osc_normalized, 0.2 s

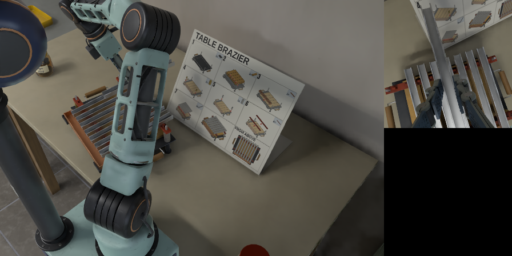R 372 379 238, 32 -19 -93, -24 -96 12, 21. Base. Camera -168 -384 963, 51 46 -72, 68 -74 1

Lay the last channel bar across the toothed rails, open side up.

[-0.105, 0.252, -0.109, -0.002, -0.005, 0.006, 0.87, 0.000, 0.000, 0.000]
